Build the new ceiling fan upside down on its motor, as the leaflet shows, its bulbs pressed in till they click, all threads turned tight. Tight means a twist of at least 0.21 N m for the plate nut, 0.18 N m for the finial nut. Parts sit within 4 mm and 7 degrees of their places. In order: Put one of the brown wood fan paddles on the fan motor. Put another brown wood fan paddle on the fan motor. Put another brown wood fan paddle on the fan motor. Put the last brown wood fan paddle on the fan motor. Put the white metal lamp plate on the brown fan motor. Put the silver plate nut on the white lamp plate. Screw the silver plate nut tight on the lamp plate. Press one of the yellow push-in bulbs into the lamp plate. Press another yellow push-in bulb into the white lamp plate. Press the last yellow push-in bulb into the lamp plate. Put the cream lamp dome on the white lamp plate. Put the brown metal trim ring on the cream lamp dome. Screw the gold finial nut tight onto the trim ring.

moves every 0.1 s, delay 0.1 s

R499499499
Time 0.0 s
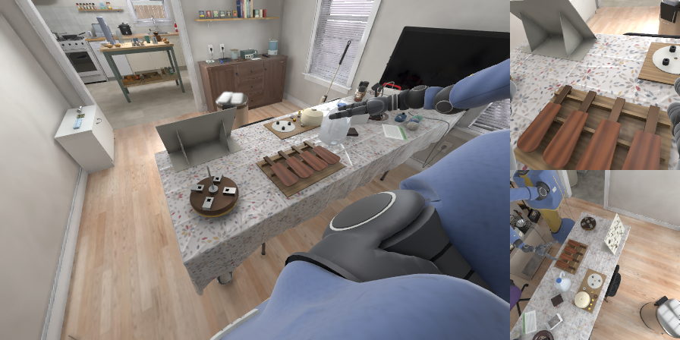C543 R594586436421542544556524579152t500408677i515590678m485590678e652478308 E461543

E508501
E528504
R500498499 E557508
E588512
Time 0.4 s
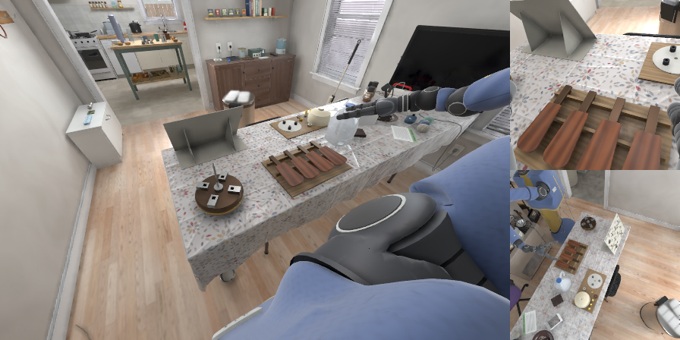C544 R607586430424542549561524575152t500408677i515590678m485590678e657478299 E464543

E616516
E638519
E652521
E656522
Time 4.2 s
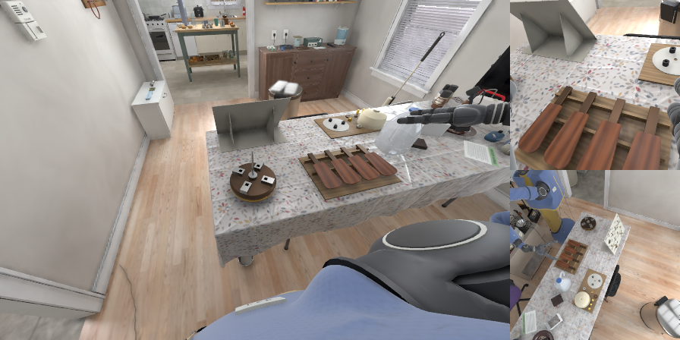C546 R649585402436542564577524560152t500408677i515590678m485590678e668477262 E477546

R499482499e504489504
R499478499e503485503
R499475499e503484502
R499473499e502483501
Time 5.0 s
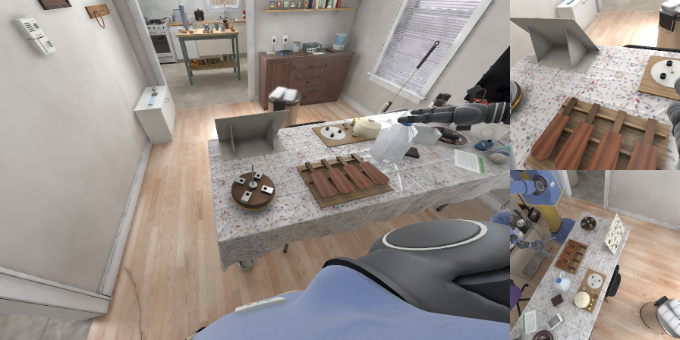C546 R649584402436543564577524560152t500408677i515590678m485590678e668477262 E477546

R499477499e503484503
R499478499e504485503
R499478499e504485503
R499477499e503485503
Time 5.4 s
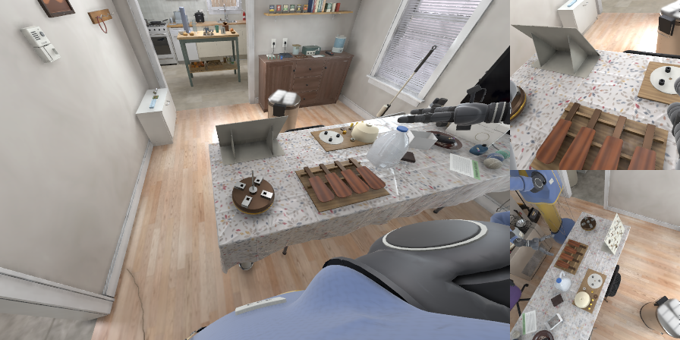C546 R649584402436543564577524560152t500408677i515590678m485590678e668477262 E477546

R499478499e503486503
R499479499e504487503
R499480499e504486503
R499478499e504485503
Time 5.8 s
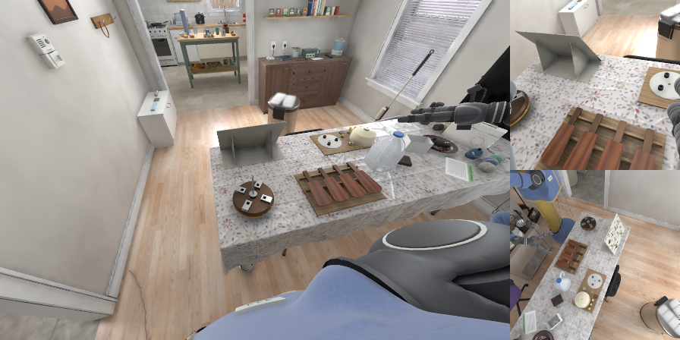C546 R649583402436543564577524560152t500408677i515590678m485590678e668477262 E477546

R499478499e504485503
R499477499e504485503
R499476499e503484503
R499477499e503485503
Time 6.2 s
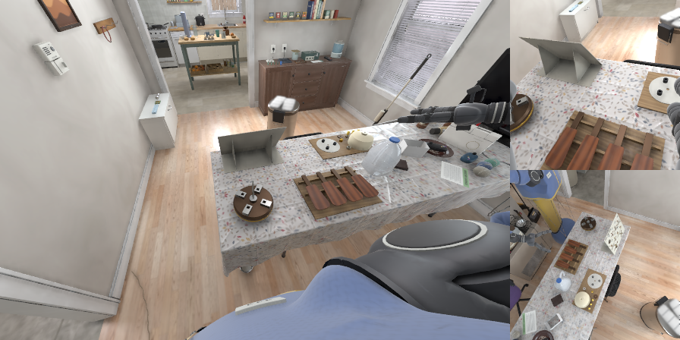C546 R649583402436542564577524560152t500408677i515590678m485590678e668477262 E477546

R499479499e504487503
R499480499e504487503
R499479499e504487503
R499479499e504487503
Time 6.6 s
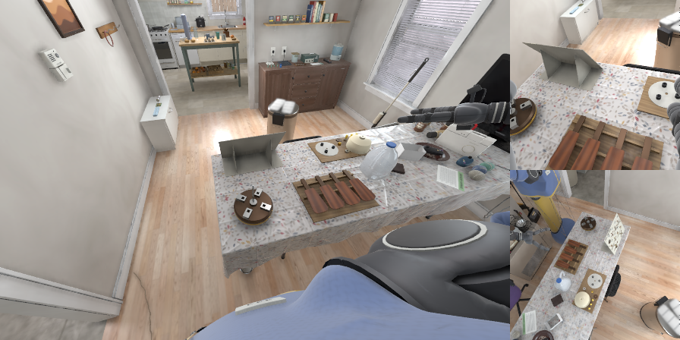C546 R649583402436543564577524560152t500408677i515590678m485590678e668477262 E477546

R499480499e504487503
R499479499e504486503
R499477499e504485503
R499477499e504485503
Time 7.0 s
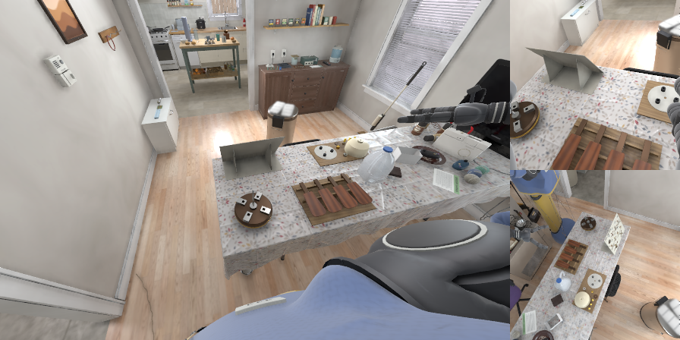C546 R649584402436543564577524560152t500408677i515590678m485590678e668477262 E477546

R499477499e504485503
R499477499e504485503
R499478499e504485503
R499478499e504485503
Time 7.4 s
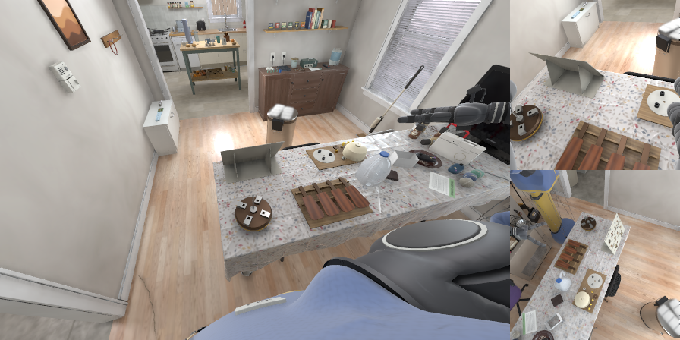C546 R649583402436543564577524560152t500408677i515590678m485590678e668477262 E477546

R499480499e504486504
R499483499e505488505
R498487499e505492505
R499490499e504497504
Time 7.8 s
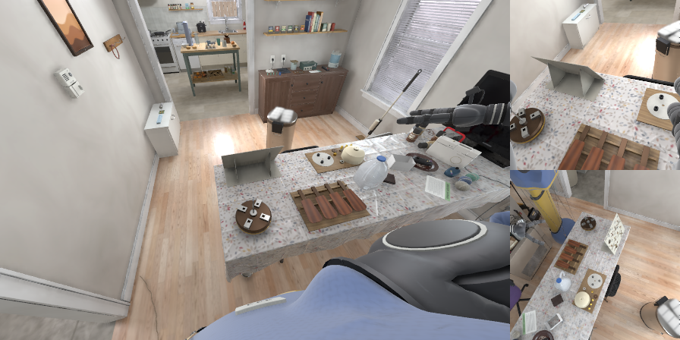C546 R649585402436543564577524560152t500408677i515590678m485590678e668477262 E477546

R499494499e504502503
hold
hold
hold
B501502500
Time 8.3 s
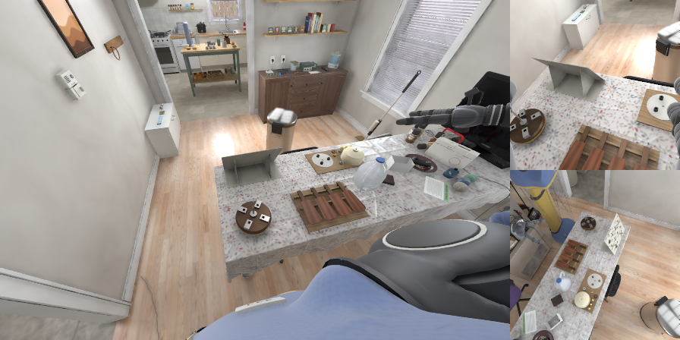C546 R649585402436543564577524560152t500408677i515590678m485590678e668477262 E477546

B505506500
B510513500
B515520500
B520527500
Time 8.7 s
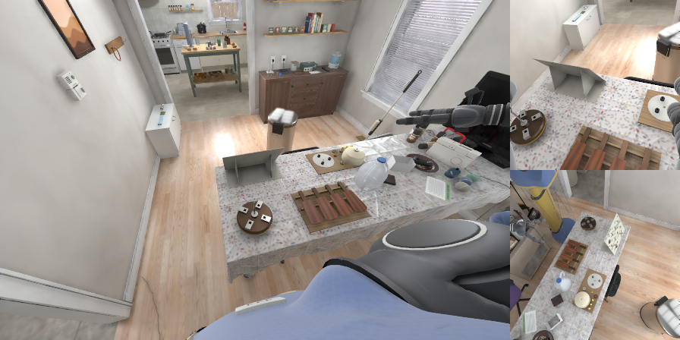C546 R648586402436542564576524560152t500408677i515590678m485590678e666476263 E477546

B524533500
B528539500
B532544501
B535548501
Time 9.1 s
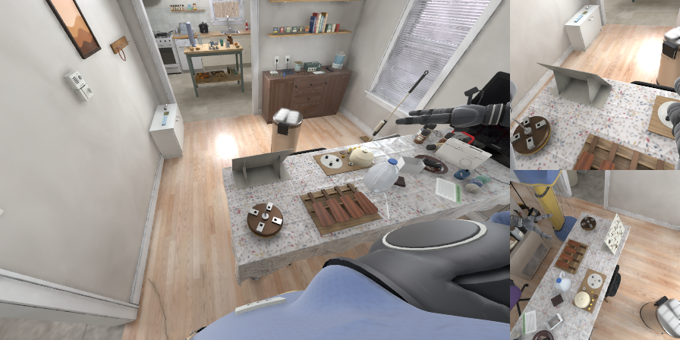C546 R648585401436542564576524560152t500408677i515590678m485590678e667476262 E477546

B537551500
B539554500
B541556500
B542556501
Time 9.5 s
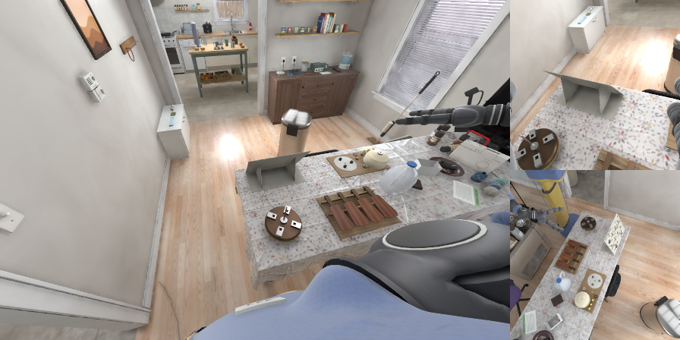C546 R648585402436542564576524560152t500408677i515590678m485590678e667476262 E477546

B541555501
B540554500
B538552500
B536550501
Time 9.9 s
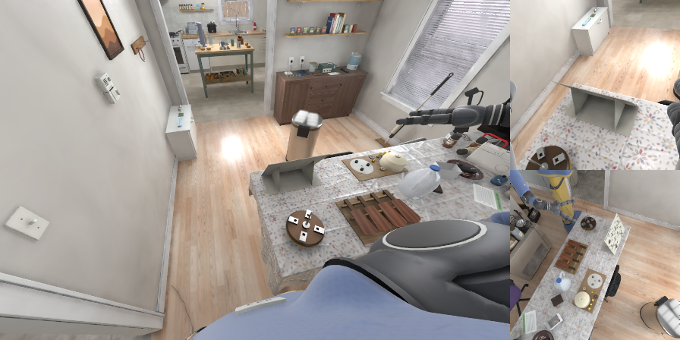C546 R649585402436543564577524560152t500408677i515590678m485590678e669477262 E477546

B533546501
B530541500
B526535500
B522529500
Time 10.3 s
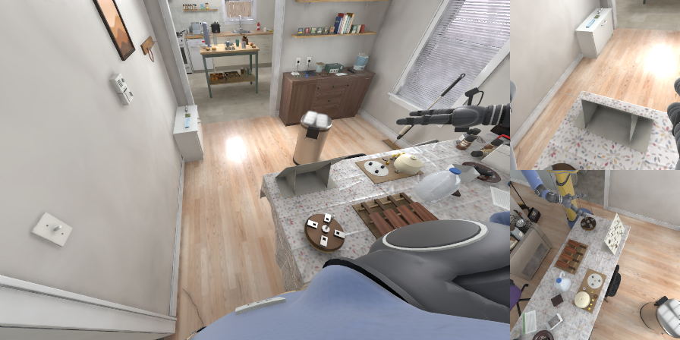C546 R649585402436543564577524560152t500408677i515590678m485590678e669477262 E477546

B517523500
B512517500
B507510500
hold
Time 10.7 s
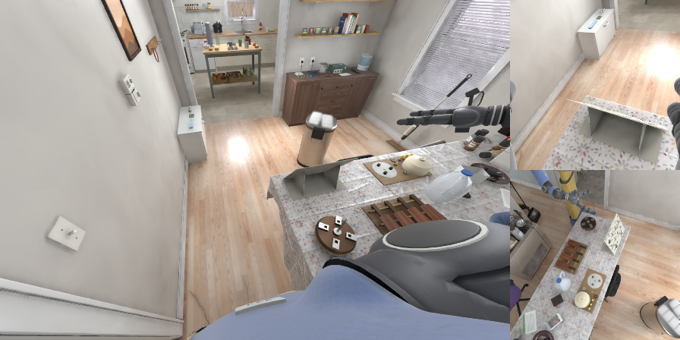C546 R650585402436543564577524560152t500408677i515590678m485590678e670477262 E477546

B503500500
B506499500
B509499499
B513499499
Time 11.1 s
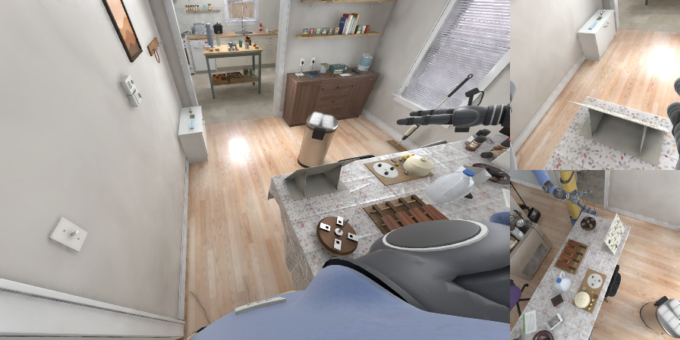C546 R649585402436542565577524560152t500408677i515590678m485590678e668477263 E477546

B517498499
B521498499
B524498499
B527498498
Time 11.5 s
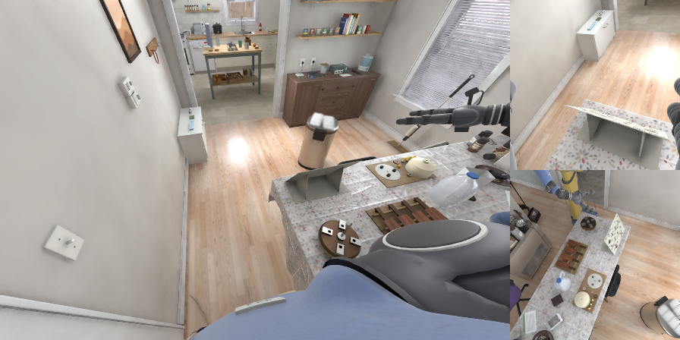C546 R648585402436542564577524560152t500408677i515590678m485590678e668476263 E477546

B530498498
B534498498
B537497498
B540497498
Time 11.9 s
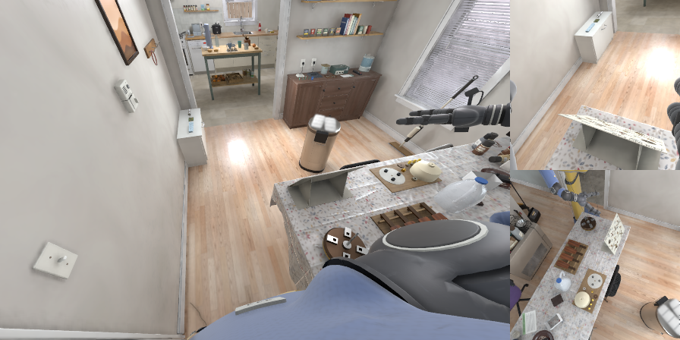C546 R648585402436542564577524560152t500408677i515590678m485590678e668477263 E477546

B542497498
B545497498
B548497498
B550496497
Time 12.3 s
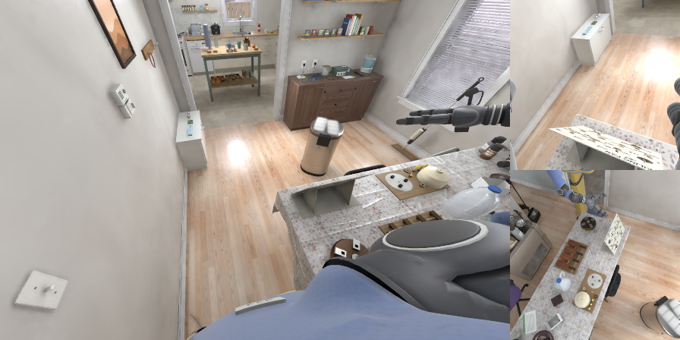C546 R649585402436542564577524560152t500408677i515590678m485590678e668477263 E477546

B553496497
B555496497
B557496497
B559496497
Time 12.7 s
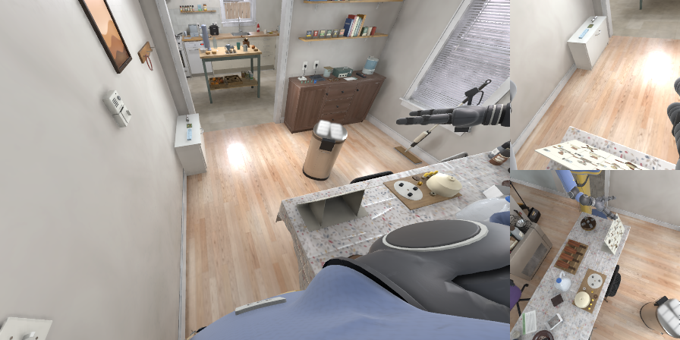C546 R649585402436542564577524560152t500408677i515590678m485590678e668477263 E477546

B560495497
B561495497
B562495497
B563495496
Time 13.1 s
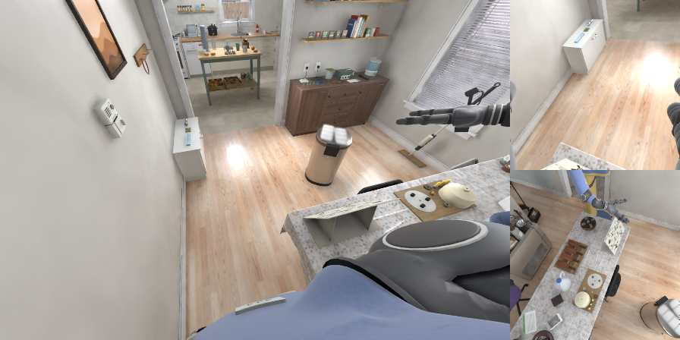C546 R649585402436542564577524560152t500408677i515590678m485590678e668476262 E477546

B565495496
B566496497
B565496497
B565495496
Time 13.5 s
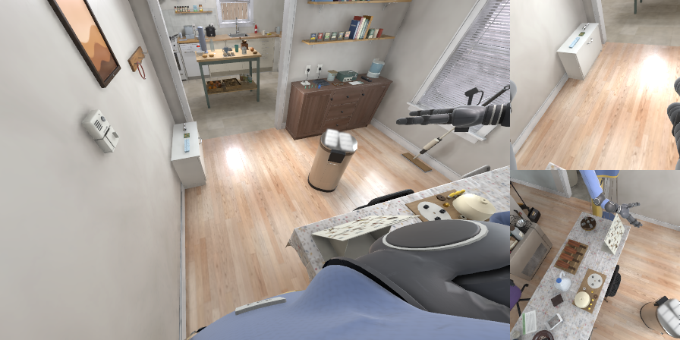C546 R648585402436542564577524560152t500408677i515590678m485590678e668476262 E477546

B566495496
B567495497
B565495497
B565495496
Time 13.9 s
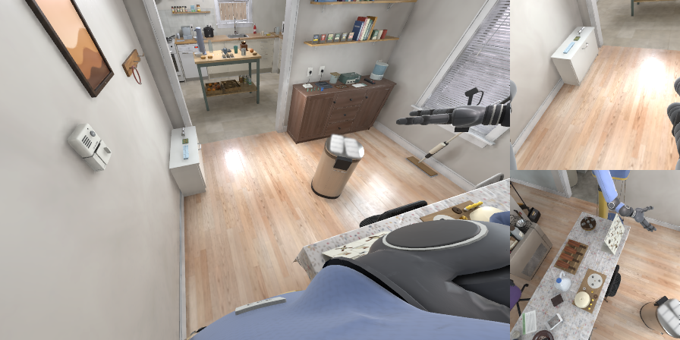C546 R649585402436543564577524560152t500408677i515590678m485590678e668477262 E477546

B564495496
B563495497
B562496497
B561496497
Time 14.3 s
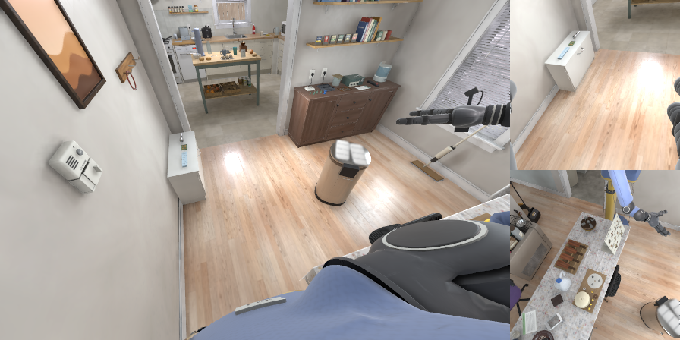C546 R649585402436543564577524560152t500408677i515590678m485590678e668476262 E477546

B559496497
B558496497
B555496497
B554496497
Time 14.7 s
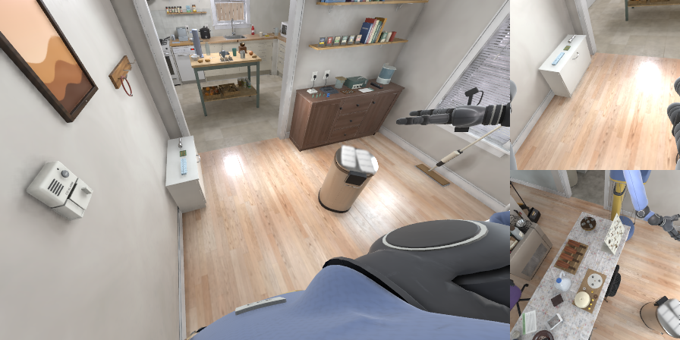C546 R649585402436543564577524560152t500408677i515590678m485590678e668476262 E477546

B551496497
B549496497
B547496498
B544497498
